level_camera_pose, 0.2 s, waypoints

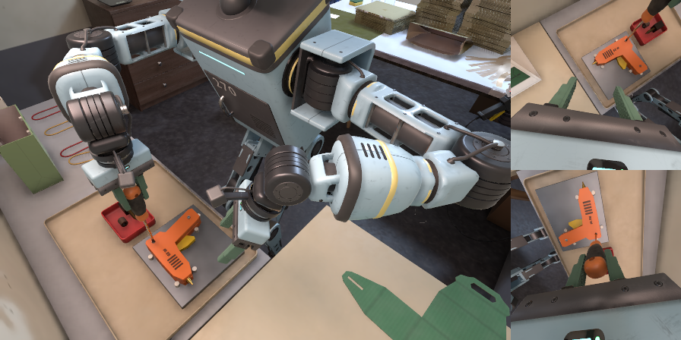R -251 489 392, 0 100 -1, -69 -1 -72, 32. L -52 506 305, -50 87 -2, -2 1 100, 68. Base. Camera 712, 1 71 70, 100 -1 0
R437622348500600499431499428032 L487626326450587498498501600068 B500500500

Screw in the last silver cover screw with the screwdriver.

R437621348500600499435500424001 L487627326
